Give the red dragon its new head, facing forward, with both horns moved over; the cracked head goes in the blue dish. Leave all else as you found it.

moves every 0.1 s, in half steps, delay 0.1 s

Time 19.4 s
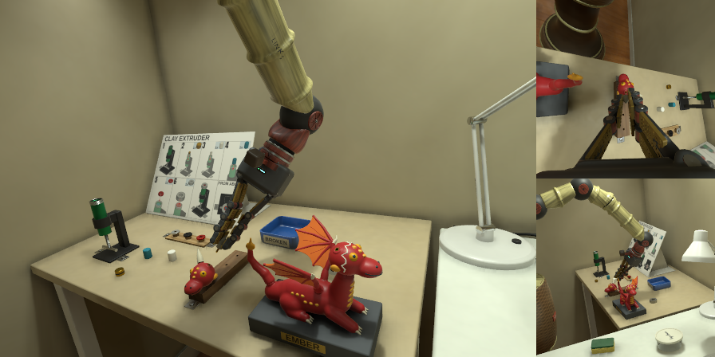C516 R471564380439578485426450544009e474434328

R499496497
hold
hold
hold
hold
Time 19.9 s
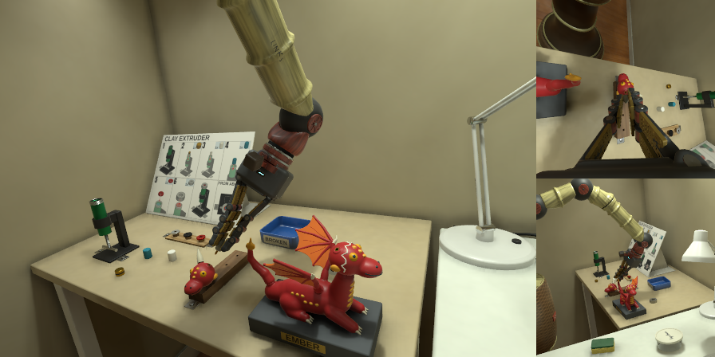C516 R470564380438577486426449544009e474434328

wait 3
R499498497500498500500
R495502496499496502500
R493506497499496502500
R493508497498496504500
R494506499498496504500
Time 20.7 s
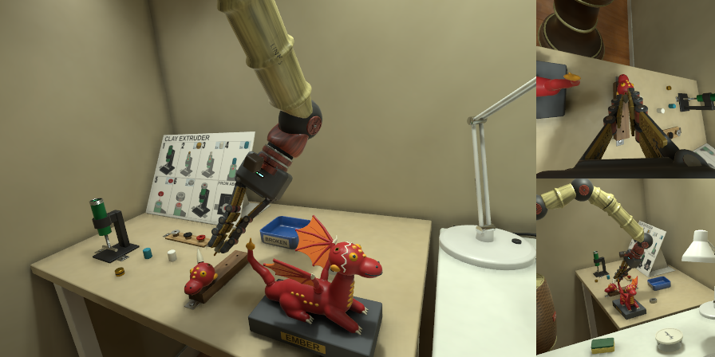C516 R470565380438577484426449543009e474436329

R493506497498494504500
R493506497
R492508494
R491506496
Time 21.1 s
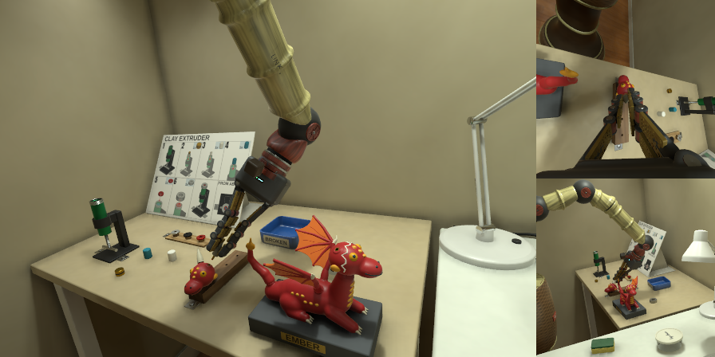C516 R468567380437575481425447541009e474439331

R491504496
R494502498
R497502497
R497504497
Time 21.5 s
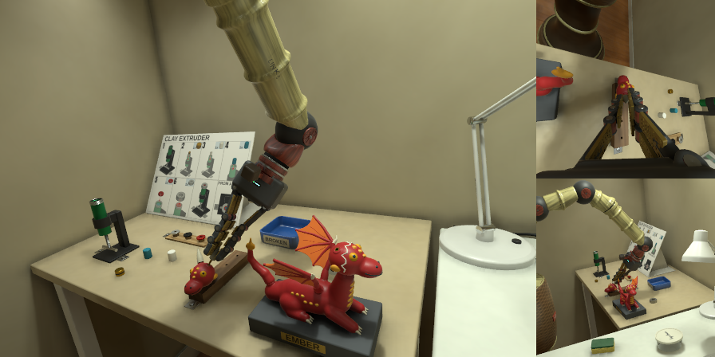C516 R467569380437575481425447541009e474440331

R496504498
R494502498
R495502496
R493502495
